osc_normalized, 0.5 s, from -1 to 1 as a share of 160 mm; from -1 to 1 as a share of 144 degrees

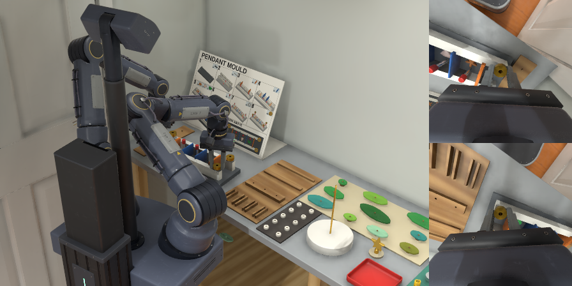R 415 -21 67, 0 0 -100, -37 93 0, 27. L 439 248 64, 0 0 -100, -23 97 0, 27. Camera -1077 -991 1236, 71 47 -52, 55 -84 0

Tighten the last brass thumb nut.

[-0.007, 0.001, 0.000, 0.001, 0.000, -0.018, 0.23, 0.000, 0.000, 0.000, 0.000, 0.000, -0.018, 0.23]
